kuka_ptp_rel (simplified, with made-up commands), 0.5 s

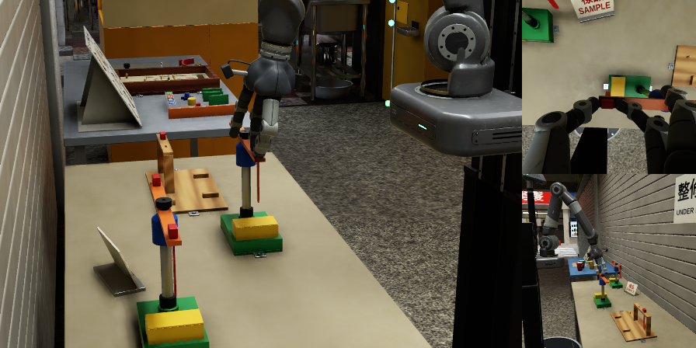R joints 28 9 6 141 1 23 60, 420 -127 242, 19 -2 -98, -7 -100 0, 25, tips 0 -28 175, 30 95 176, 0 20 177, -30 94 176. Torso joints 831. Base. Camera 868 1472 714, -26 -92 -31, -96 27 -1

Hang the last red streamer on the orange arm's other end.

PTP_REL {A1 -0.05, A2 -2.47, A3 -0.22, A4 -0.47, A5 -0.95, A6 3.38, A7 -0.76}
GRIP(52.3)
SET_thumb({thumb_x 0.0, thumb_y -7.0, thumb_z 0.6})
SET_index({index_x 0.0, index_y 21.7, index_z -15.0})
SET_middle({middle_x 0.0, middle_y 12.7, middle_z 0.2})
SET_ring({ring_x 0.0, ring_y 21.4, ring_z -13.4})
